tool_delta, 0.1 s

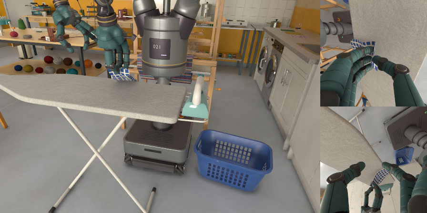R -487 295 1320, 31 93 -21, 68 -6 73, 60, tips 0 -46 232, 37 164 207, 0 43 235, -37 164 207. L -208 341 1069, 7 96 27, -22 28 -93, 0, tips 0 10 229, 37 -13 234, 0 -18 233, -37 -13 235. Camera 1340, 1 46 89, 100 -3 0

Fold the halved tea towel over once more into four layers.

R500500500500500500500t500500500i500500500m500500500r500500500 L500503500500500500500t500489495i500500500m500515494r500500500
